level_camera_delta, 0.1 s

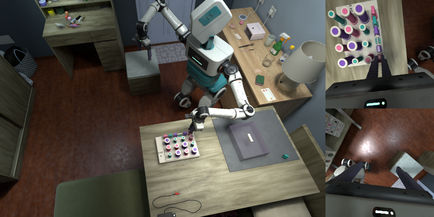R -156 1124 1169, 0 100 0, -62 0 78, 128. L 189 1267 557, -19 98 -4, -17 0 99, 11. Base. Camera 1375, -1 86 50, 100 1 0

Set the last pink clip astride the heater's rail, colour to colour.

R500500500 L500516500500500500489 B500500500
